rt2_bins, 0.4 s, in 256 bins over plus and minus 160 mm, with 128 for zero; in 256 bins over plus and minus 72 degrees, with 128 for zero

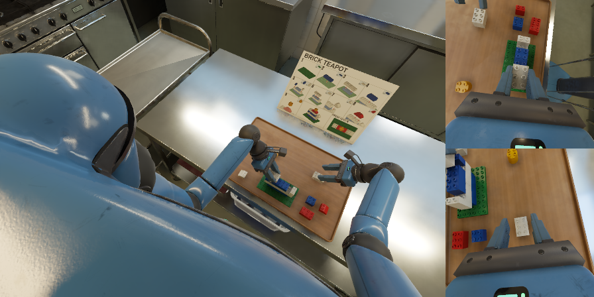R 598 -127 914, -3 63 -78, 100 4 0, 46. L 452 42 946, 1 -62 -79, -100 -2 0, 31. Base. Camera 85 38 1696, 41 28 -87, 57 -82 0

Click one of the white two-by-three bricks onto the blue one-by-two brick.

0 128 128 128 128 128 128 130 129 128 123 128 128 128 255 128 128 128
